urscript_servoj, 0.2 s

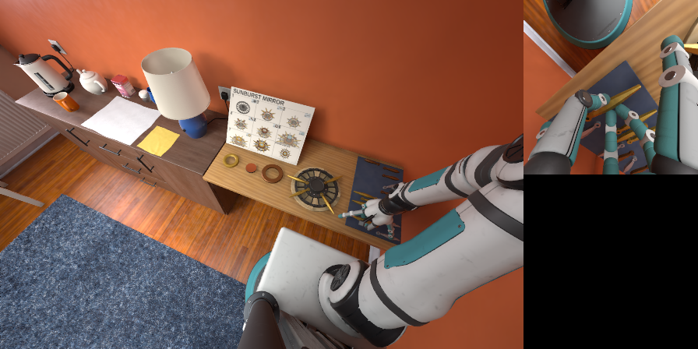R joints 17 23 138 0 19 -16, 388 -102 56, 0 0 -100, 100 -3 0, 15, tips 0 -15 147, 102 -33 138, 9 13 146, -9 13 147, -102 -33 138. Torso joints 710. Base. Camera 3 213 830, 46 20 -87, 40 -91 0
servoj([0.3018, 0.4018, 2.4066, 0.0003, 0.3328, -0.2758])
rq_move(231)
set_thumb([0.000, -0.015, 0.147])
set_index([0.102, -0.033, 0.138])
set_middle([0.009, 0.013, 0.146])
set_ring([-0.009, 0.013, 0.147])
set_little([-0.102, -0.033, 0.138])
set_torso([0.710])
set_base([0.000, 0.000, 0.0000])

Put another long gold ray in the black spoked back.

servoj([0.2413, 0.3968, 2.3799, -0.0013, 0.3654, -0.1004])
rq_move(255)
set_thumb([0.000, -0.012, 0.145])
set_index([0.101, -0.033, 0.138])
set_middle([0.008, 0.010, 0.145])
set_ring([-0.007, 0.010, 0.145])
set_base([0.000, 0.000, 0.0004])
